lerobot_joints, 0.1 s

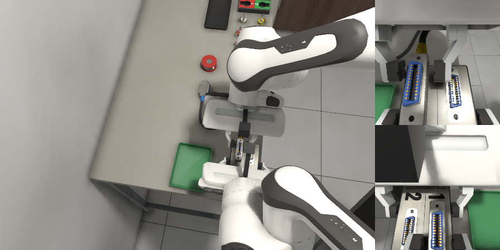R joints 10 18 11 121 46 71 41, 488 -72 129, -51 58 -64, 75 66 0, 29. L joints -51 -54 105 137 143 37 81, 444 -49 102, 52 -59 -62, -75 -66 0, 75. Camera 337 159 852, 35 -20 -91, -62 -78 -7
{"right_j1.pos": 9.5, "right_j2.pos": 18.0, "right_j3.pos": 10.7, "right_j4.pos": 121.4, "right_j5.pos": 45.6, "right_j6.pos": 70.6, "right_j7.pos": 41.4, "right_grip.pos": 36, "left_j1.pos": -50.8, "left_j2.pos": -54.3, "left_j3.pos": 104.9, "left_j4.pos": 137.3, "left_j5.pos": 143.4, "left_j6.pos": 37.5, "left_j7.pos": 80.7, "left_grip.pos": 94}

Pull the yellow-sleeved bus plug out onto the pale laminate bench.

{"right_j1.pos": 9.5, "right_j2.pos": 18.0, "right_j3.pos": 10.7, "right_j4.pos": 121.4, "right_j5.pos": 45.6, "right_j6.pos": 70.6, "right_j7.pos": 41.5, "right_grip.pos": 0, "left_j1.pos": -50.6, "left_j2.pos": -54.4, "left_j3.pos": 104.7, "left_j4.pos": 137.4, "left_j5.pos": 143.8, "left_j6.pos": 37.6, "left_j7.pos": 80.4, "left_grip.pos": 81}
